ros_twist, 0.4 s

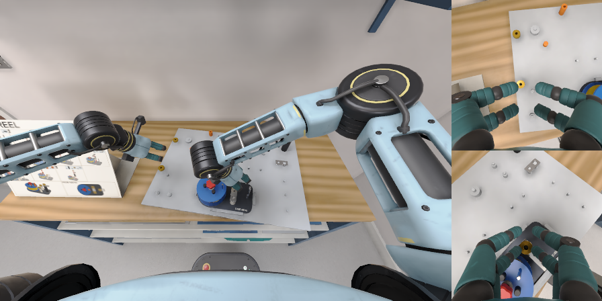R 385 -44 113, 29 -40 -87, -82 -57 0, 14, tips 19 -15 131, 19 16 131, -19 15 131, -19 -17 131. L 464 265 145, 41 -11 -90, -25 -97 0, 21, tips 19 18 109, 19 -18 109, -19 -19 109, -19 19 109. Base. Head 0 52. Camera 129 2 582, 62 0 -78, 0 -100 0

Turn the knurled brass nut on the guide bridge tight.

right_twist: {linear: {x: 0.012, y: 0.019, z: -0.006}, angular: {x: 0.06, y: 0.14, z: 2.03}}
right_gripper: {position: 0.000}
right_thumb: {thumb_x: 0.000, thumb_y: 0.015, thumb_z: 0.000}
right_index: {index_x: 0.000, index_y: -0.013, index_z: 0.000}
right_middle: {middle_x: 0.000, middle_y: -0.013, middle_z: 0.000}
right_ring: {ring_x: 0.000, ring_y: 0.011, ring_z: 0.000}
left_twist: {linear: {x: 0.000, y: 0.000, z: 0.000}, angular: {x: 0.00, y: 0.00, z: 0.00}}
left_gripper: {position: 0.021}
left_thumb: {thumb_x: 0.000, thumb_y: 0.000, thumb_z: 0.000}
left_index: {index_x: 0.000, index_y: 0.000, index_z: 0.000}
left_middle: {middle_x: 0.000, middle_y: 0.000, middle_z: 0.000}
left_ring: {ring_x: 0.000, ring_y: 0.000, ring_z: 0.000}
cmd_vel: {linear: {x: 0.000, y: 0.000}, angular: {z: 0.000}}
head: {pan: 0.00, tilt: 0.00}
